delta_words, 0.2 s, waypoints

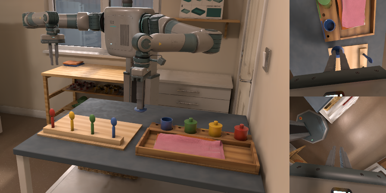R -528 317 1600, 0 100 -1, -89 0 -46, 16. L -7 382 1074, 0 100 0, -26 0 -97, 14. Base. Camera 505, 1 30 95, 100 -3 0

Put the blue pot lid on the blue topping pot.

R right 0 L right 56 down 1 near 5 tipaway 0 close 5 B500500500
